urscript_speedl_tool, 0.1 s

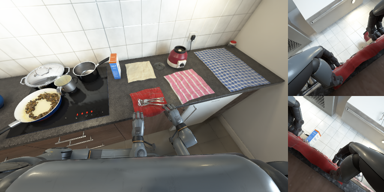R 147 615 310, -34 58 75, -23 -82 53, 22, tips 17 29 123, 25 67 124, 6 68 124, -14 65 121. L -26 614 260, -5 57 82, 3 82 -57, 28, tips 17 -24 123, 25 -68 125, 6 -69 125, -14 -67 121. Base. Head -2 55. Camera 1520, 0 82 57, 100 0 0

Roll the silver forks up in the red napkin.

speedl(in_tool([-0.004, 0.003, -0.010, 0.00, 0.00, 0.00]), a=5) # right
rq_move(204) # right
set_thumb([0.000, 0.000, 0.000]) # right
set_index([0.000, 0.026, -0.002]) # right
set_middle([0.000, 0.032, -0.002]) # right
set_ring([0.001, -0.016, 0.000]) # right
speedl(in_tool([-0.003, 0.000, -0.006, 0.00, 0.00, 0.00]), a=5) # left
rq_move(202) # left
set_thumb([0.000, -0.015, 0.002]) # left
set_index([-0.011, 0.016, 0.002]) # left
set_middle([0.000, 0.000, 0.000]) # left
set_ring([0.002, 0.027, 0.000]) # left
set_base([0.000, 0.000, 0.00])
set_head([0.00, 0.00])
